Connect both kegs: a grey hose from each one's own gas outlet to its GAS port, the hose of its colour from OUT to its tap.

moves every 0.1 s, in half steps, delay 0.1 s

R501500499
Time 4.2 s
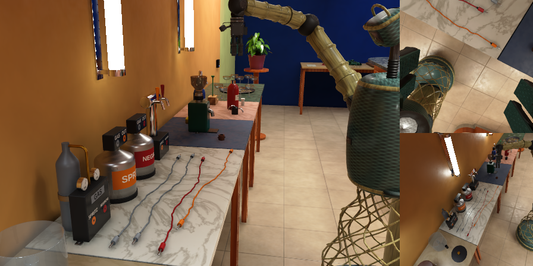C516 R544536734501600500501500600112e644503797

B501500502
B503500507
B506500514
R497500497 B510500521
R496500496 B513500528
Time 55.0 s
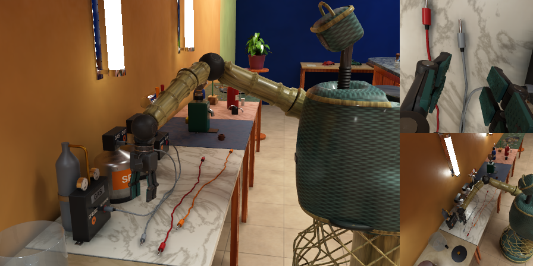C516 R454643557497599490405500531050e510548662

R503568489499468501500
R503556494499474501500
R501540499500482500500
R500528500500490500500
R500512500
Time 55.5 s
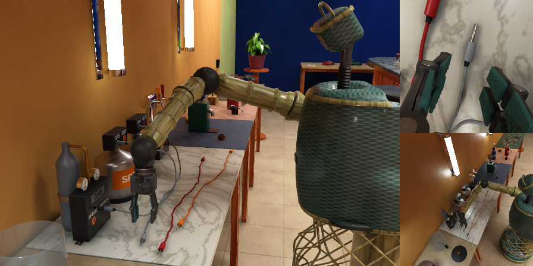C516 R454658555499599489400500507050e507557661

hold
hold
R500500500
R500504500
R500520500500496500500
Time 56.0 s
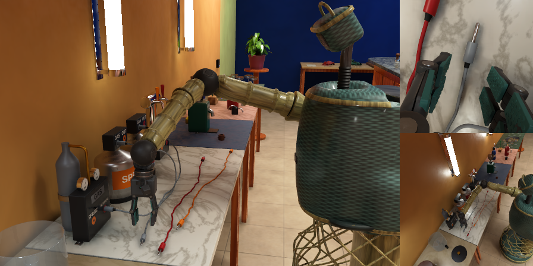C516 R454660555499599489400500506050e507558661

R500534500500494500483e492528497
R500540500500496500500
R499534501500496500500
R500526500
R501522499500498500500
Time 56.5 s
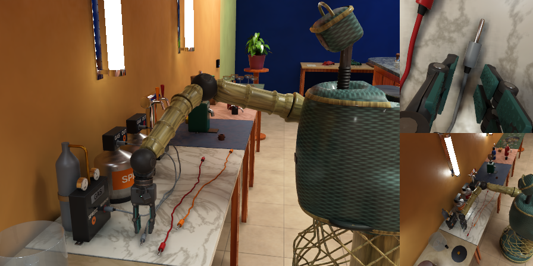C516 R454668555500599489400500502033e505563660

R500516500
R500508500
R500504500
R500504500500500500467
hold
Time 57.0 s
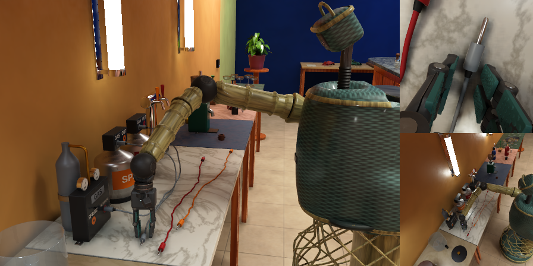C516 R454671555500599489400500501033e505565659

hold
hold
hold
hold
R493490496500504500500
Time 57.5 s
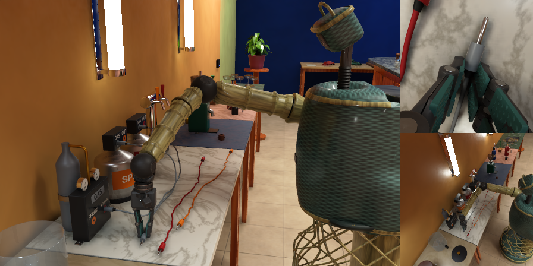C516 R454671555500599489400500501016e505565660

R486476491500512500500
R483474491500522500500e503488489
R487484493501528501500e503490489
R489492494500534500500
R489492494500536500500
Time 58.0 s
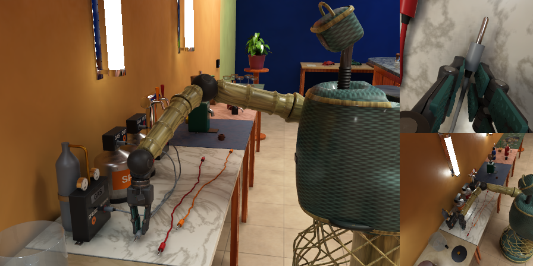C516 R451667554499599490401500516016e505563657

R489490494499536501500
R490490496499536501500
R490492496500536500500
R490494496500536500500e504488482
R489494497500536500500e503492483
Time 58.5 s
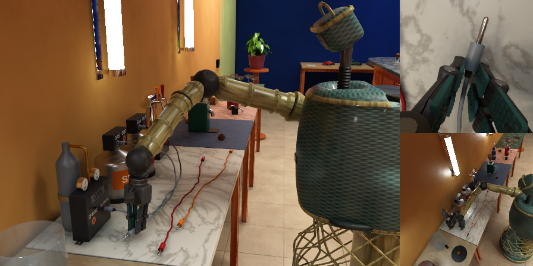C516 R448665552494599491414500552016e507557652

R489494497500536500500e504490482
R489494497500538500500e506488480
R489492497500538500500
R489492497500536500500
R489492500500536500500
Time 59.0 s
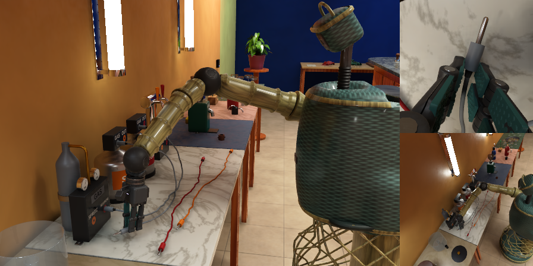C516 R445663551492599493436500577016e508555648

R489492500500536500500
R489492500500536500500e504492482
R490492498500536500500e506492483
R490492498500536500500e506492480
R490490498500536500500e507490479
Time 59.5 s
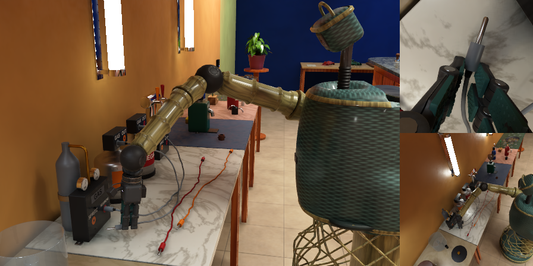C516 R441661551490599496469500595016e510551641

R490490498500536500500e509488477
R490492498500536500500e506494477
R489494497501536501500e507496479
R487494496500534500500
R486492497500530500500
